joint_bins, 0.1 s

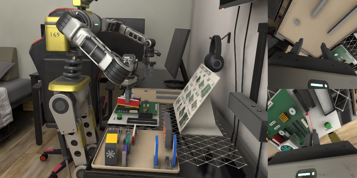R joints 51 25 -87 117 53 -94 109, 284 -45 853, 0 -1 -100, -33 -94 1, 5. L joints 90 76 -112 105 -96 69 -122, 382 392 911, 0 0 -100, 47 -88 0, 62. Torso joints 478. Base. Camera 392 -1267 1228, -6 97 -25, 100 7 2

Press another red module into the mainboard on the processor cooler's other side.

129 116 123 117 128 131 115 1 128 128 128 128 128 128 128 144 128 128 128 128
